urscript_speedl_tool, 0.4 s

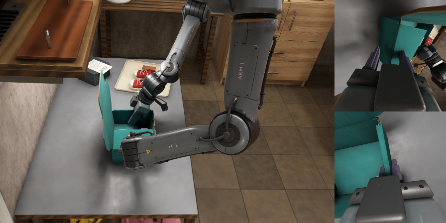R -76 940 1010, -41 91 -4, -9 0 100, 13. L -51 878 781, -5 78 63, -7 -63 77, 56. Base. Camera 964, 5 66 75, 100 -8 0

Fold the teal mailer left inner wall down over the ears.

speedl(in_tool([0.000, 0.000, 0.000, 0.00, 0.00, 0.00]), a=5) # right
rq_move(233) # right
speedl(in_tool([0.002, 0.050, 0.047, 0.48, 0.13, 0.02]), a=5) # left
rq_move(103) # left
set_base([0.000, 0.000, 0.000])
